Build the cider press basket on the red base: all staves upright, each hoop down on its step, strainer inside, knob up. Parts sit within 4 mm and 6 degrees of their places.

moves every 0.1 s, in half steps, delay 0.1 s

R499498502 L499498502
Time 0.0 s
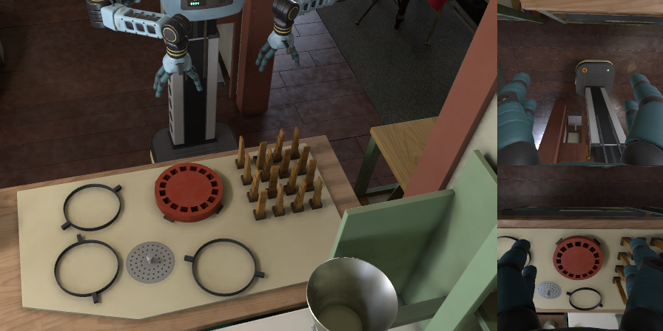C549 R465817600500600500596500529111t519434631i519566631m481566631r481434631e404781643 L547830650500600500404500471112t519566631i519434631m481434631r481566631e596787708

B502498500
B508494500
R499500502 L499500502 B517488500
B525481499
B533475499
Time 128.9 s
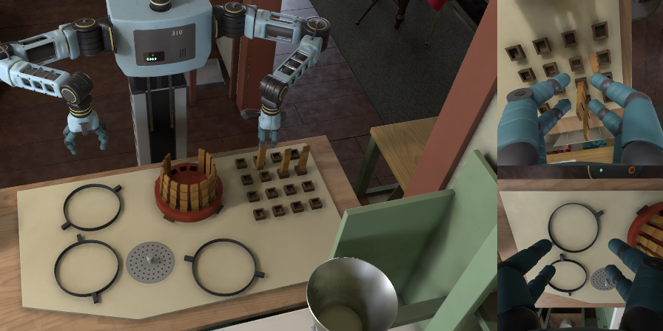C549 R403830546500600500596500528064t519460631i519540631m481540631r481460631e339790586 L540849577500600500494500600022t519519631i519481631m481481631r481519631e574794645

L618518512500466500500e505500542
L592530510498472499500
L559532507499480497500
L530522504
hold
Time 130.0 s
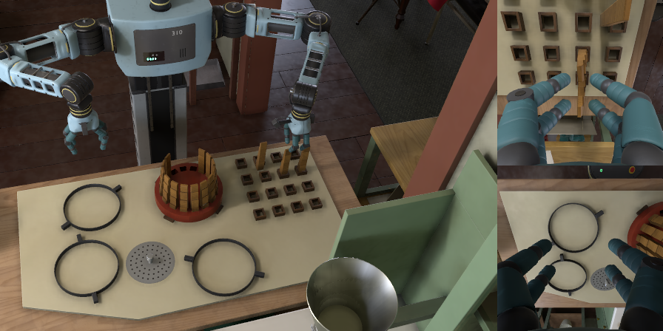C549 R403830547500600500596500528064t519460631i519540631m481540631r481460631e339790586 L561855579500600500472500596020t519518631i519482631m481481631r481518631e575795654

L499538506498488499500t500495500i500505500m500504500r500495500
L498532503t500495500i500505500m500504500r500495500
L499522502t500495500i500505500m500504500r500495500
L499512502500498500500t500495500i500505500m500504500r500495500
Lt500500499i500500499m500504500r500495500
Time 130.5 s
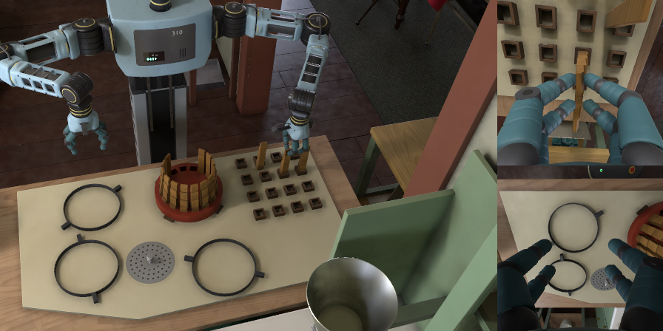C549 R403830546500600500596500528064t519460631i519541631m481541631r481460631e339790586 L561862579500600500465500594006t519511631i519488631m481487631r481511631e575796654

Li500500499m500504500r500495500
Lt500501499m500504500r500496500
Lm500504500
L499496502m500505500
L499480502t500489495i500517492m500516491r500483490
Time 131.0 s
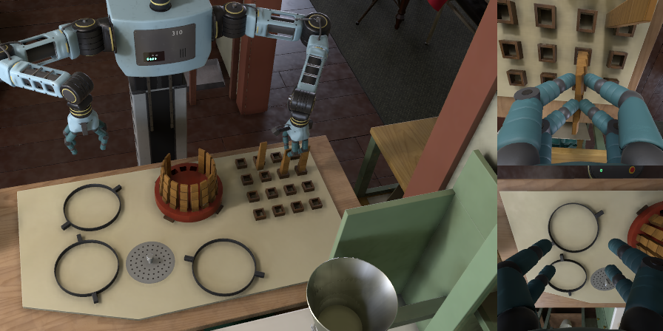C549 R403830546500600500596500528064t519460631i519541631m481541631r481460631e339790586 L561863579500600500464500593007t519511631i519488631m481492631r481506632e575797654

L499458502t500478488i500533480m500531478r500467477
L495426501500498500500t500471481i500541467m500539465r500459463
L487400502500496500500t500473482i500540468
L471380502500494500500m500538467
L458372501498492499500
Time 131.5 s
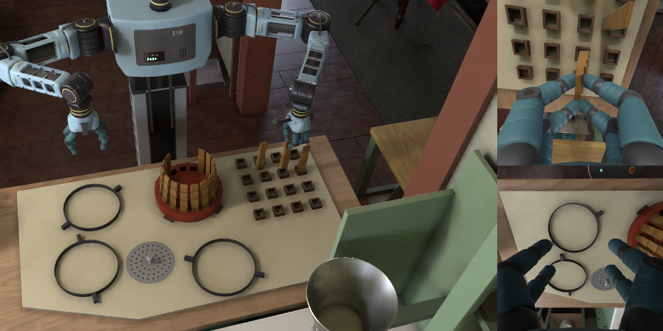C549 R403830546500600500596500528064t519460631i519540631m481541631r481460631e339790586 L560851579500600500463500593001t519508629i519491630m481495630r481504631e575795655

L444368500498492499500
L435370496500490500500e494462464
L419382496500490500500e488456449
L402398493500490500500
L382426491500492500500
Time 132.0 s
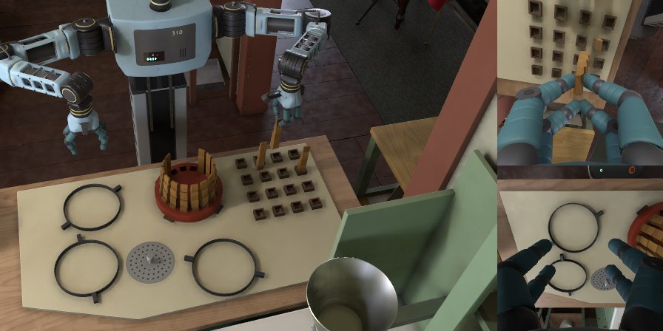C549 R403830546500600500596500528064t519460631i519540631m481540631r481460631e339790586 L548825579500600498457502590001t519508629i519491630m481495630r481504631e574789650

L369452490500492500500
L360476489500492500500
L356490489500490500500
L353498490499490502500e455470411
L353502490499490502500e446468410
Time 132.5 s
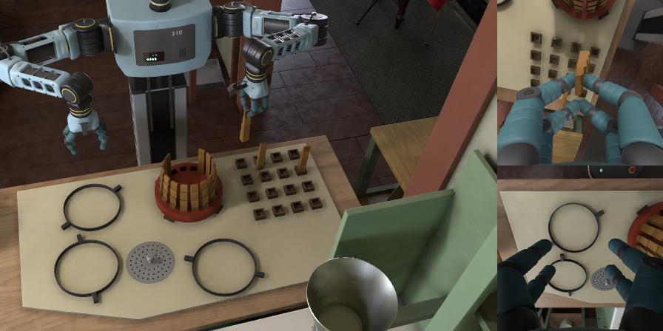C549 R402830546500600500596500528064t519460631i519540631m481541631r481460631e339790586 L521817576502600498452502588001t519508629i519491630m481495630r481504631e569782635

L353502490499492502500
L354502491499492502500
L353500490499492502500
L353504490499490502500
L357516490499490502500
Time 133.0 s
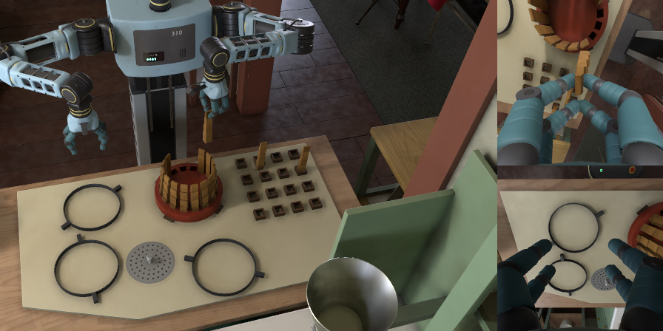C549 R402830546500600500596500528064t519460631i519540631m481540631r481460631e339790586 L491817574502600498447503584001t519508629i519491630m481495630r481504631e556776617

L366538491497490501500
L395572494496492502500e426512445
L428604497496492502500e450530459
L462624501498492503500e477546472
L485630503499492502500e491550481
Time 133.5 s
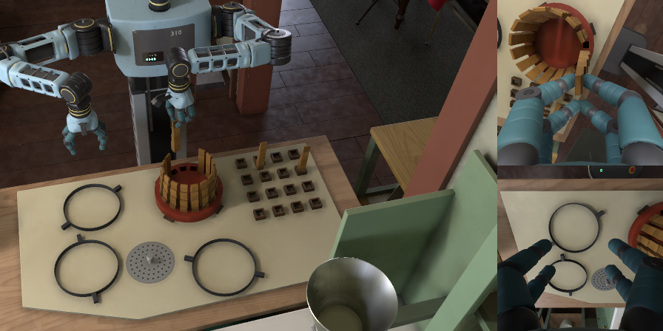C549 R402830546500600500596500528064t519460631i519541631m481540631r481460631e339790586 L468829572503600497441504581001t519508629i519491630m481495630r481504631e539775603

L496616502499494502500e496548486
L500594504
L500568504
L500548504
L501528503
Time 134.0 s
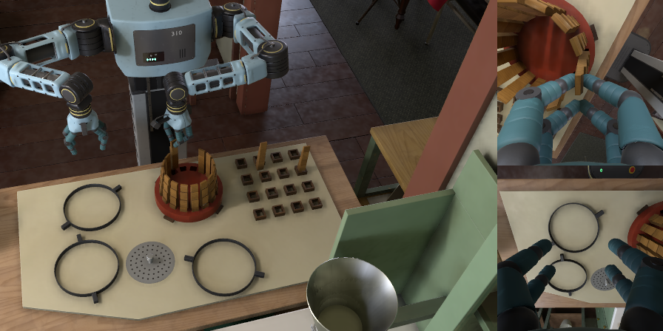C549 R402830546500600500596500528064t519460631i519540631m481540631r481460631e339790586 L467850572503600498438504579001t519508629i519491630m481495630r481504631e537784600

L502514504
hold
hold
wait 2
L501504503
L501508503
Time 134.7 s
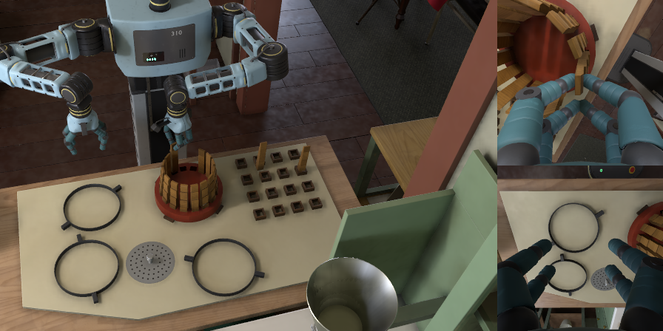C549 R402830546500600500596500528064t519460631i519540631m481541631r481460631e339790586 L467852572502600497439504579001t519508629i519491630m481495630r481504631e537786599

L501512503500498500500
L501514503
L503514502t500474484i500540467
L503514502
L502514504
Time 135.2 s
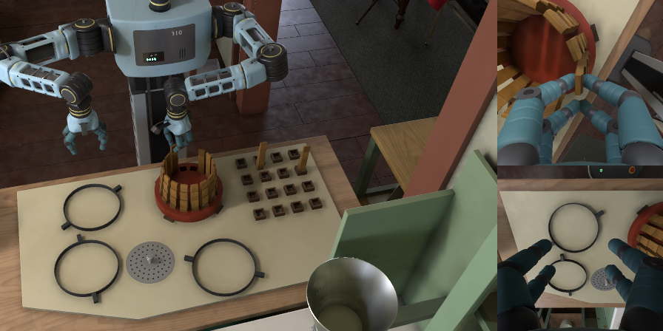C549 R402830546500600500596500528064t519460631i519540631m481540631r481460631e339790586 L467855572503600497438504578001t519508629i519491630m481495630r481504631e537787599

L501514503
L501514503
L502514501
L502514501t500486493i500523486m500522486r500477485
L501514503t501500500i500501500m500501500r500501500
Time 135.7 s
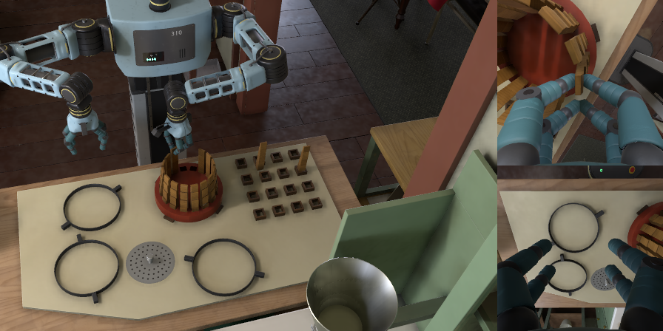C549 R402830546500600500596500528064t519460631i519540631m481541631r481460631e339790586 L467858572503600498438504578001t519508629i519491630m481495630r481504631e537789599

L502510504t500502500i500498500m500498500r500502500
L502506504t500504500i500496500m500496500r500504500
hold
hold
Lm500496500r500506500
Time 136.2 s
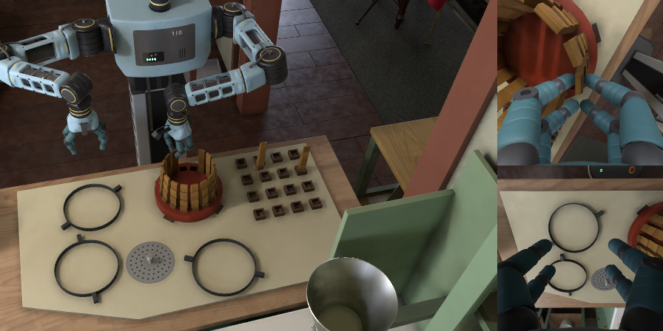C549 R402830546500600500596500528064t519460631i519540631m481540631r481460631e339790586 L467860572503600497438504578009t519512630i519487630m481491630r481508631e537790599

Lt500501501m500495500r500506500
L501496503t500505501i500495501m500492501r500509500
L501478503t500506501m500493501r500507500
L505454503
L535440507499504502500
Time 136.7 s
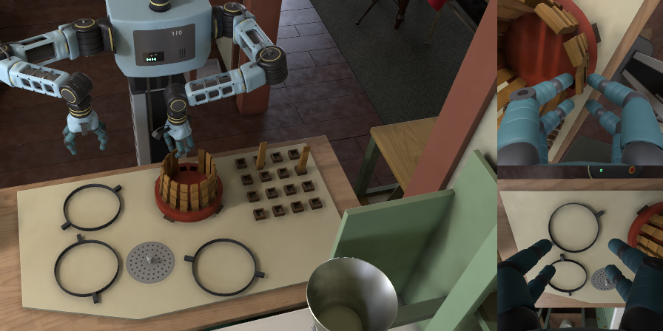C549 R402830546500600500596500528064t519460631i519540631m481540631r481460631e339790586 L467859572503600497438504578017t519517631i519483631m481484631r481516631e537789599

L573440510499510502500
L609458516500512500500m500499500r500501500
L632478517500514500500
L642492519503514499500
L647498519503514499500
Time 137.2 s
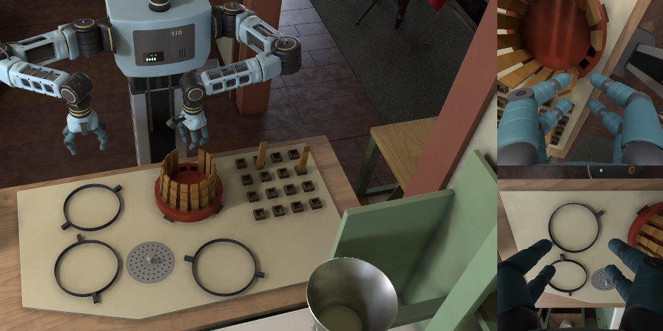C549 R402830546500600500596500528064t519460631i519540631m481540631r481460631e339790586 L482850573501600496442504582021t519519631i519482631m481481631r481519631e550785608

L647500519503514499500e582508602
L647500519503514499500e575504609
L647500519503516499500
L647500519501516498500
L647502519501514498500
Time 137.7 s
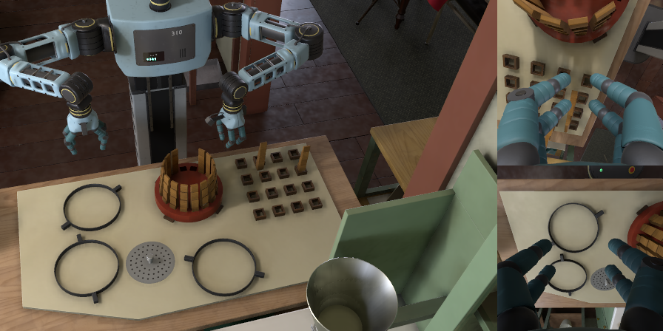C549 R402830546500600500596500528064t519460631i519540631m481540631r481460631e339790586 L511849576500600498451502587021t519519631i519481631m481481631r481519631e567787629

L647502519501514498500
L648500517503514499500
L648500517503514499500
L648500517501514498500
L647502519501514498500
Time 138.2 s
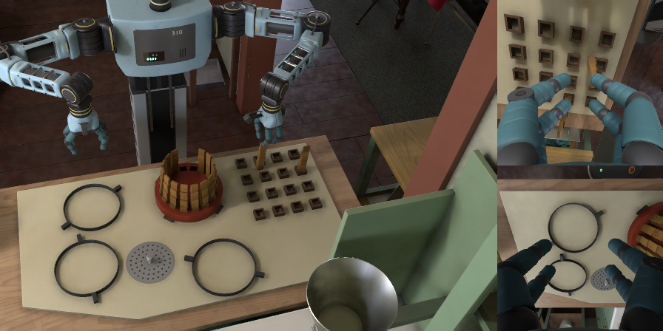C549 R403830546500600500596500528064t519460631i519540631m481540631r481460631e339790586 L541849579499600499460501592021t519519631i519481631m481481631r481519631e574791649

L647504519501514498500
L642510519501514498500
L618522516501512498500
L588534512501510498500
L552530510501508498500
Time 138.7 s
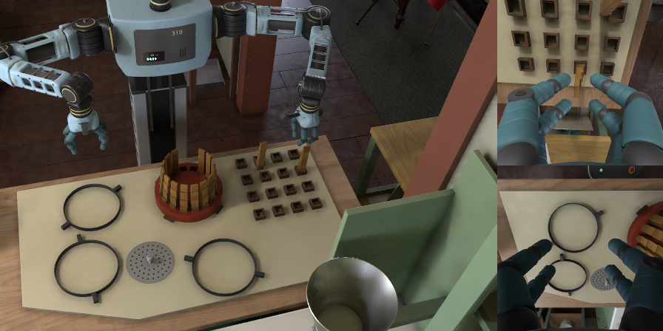C549 R403830547500600500596500528064t519460631i519540631m481540631r481460631e339790586 L570851582499600499469501595021t519519631i519481631m481481631r481519631e575793659

L525520505
hold
hold
L499498502
hold
